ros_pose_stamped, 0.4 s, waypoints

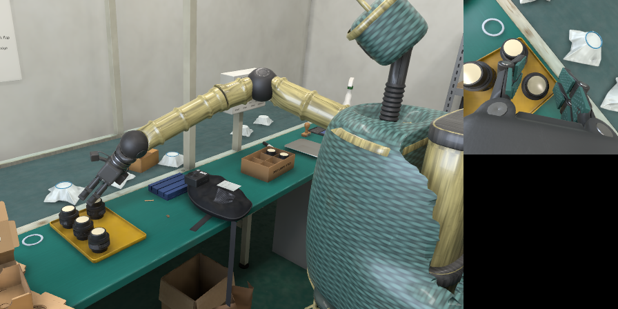R 762 441 851, 46 44 -77, 69 -72 0, 62. Base. Camera -348 876 1462, 67 -63 -38, -67 -74 4
pose: {position: {x: 0.7622, y: 0.4410, z: 0.8513}, orientation: {x: -0.873, y: -0.350, z: -0.316, w: 0.125}}
gripper: {position: 0.0616}
base: {forward: 0.0000, left: 0.0000, turn_left: 0.000}

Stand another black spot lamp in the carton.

pose: {position: {x: 0.7616, y: 0.4412, z: 0.8458}, orientation: {x: -0.873, y: -0.347, z: -0.319, w: 0.127}}
gripper: {position: 0.0316}
base: {forward: -0.0003, left: 0.0001, turn_left: 0.001}
